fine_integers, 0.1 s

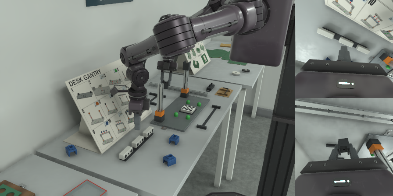R 535 -249 845, -7 33 -94, -98 -21 -1, 32. L 396 326 873, 0 0 -100, 34 -94 0, 0. Base. Camera -75 1174 1399, 42 -82 -39, -89 -46 2
53458,-24900,84520,-22585,18159,3860,3165,39642,32613,87286,30898,5468,-70,0,0,0,0

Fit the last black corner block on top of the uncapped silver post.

51996,-20933,87275,-22297,18426,3868,0,39632,32636,87288,30893,5469,-66,0,1,-11,0
